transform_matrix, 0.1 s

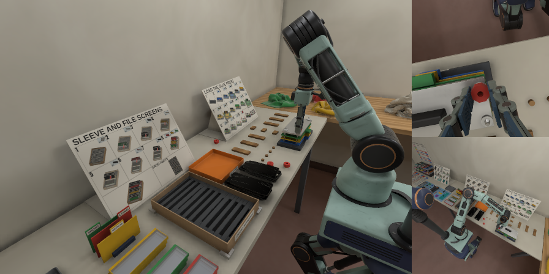R 301 -328 933, 1 -1 -100, -7 100 -1, 25. Base. Camera 81 680 1360, 55 -71 -44, -80 -59 -5
matrix: -0.998 -0.068 0.006 0.301 -0.068 0.998 -0.006 -0.328 -0.005 -0.006 -1.000 0.933; gripper: 0.025
base: 0.000 0.000 0.000

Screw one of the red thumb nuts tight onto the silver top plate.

matrix: -0.953 0.304 0.003 0.301 0.304 0.953 -0.007 -0.328 -0.005 -0.006 -1.000 0.932; gripper: 0.019
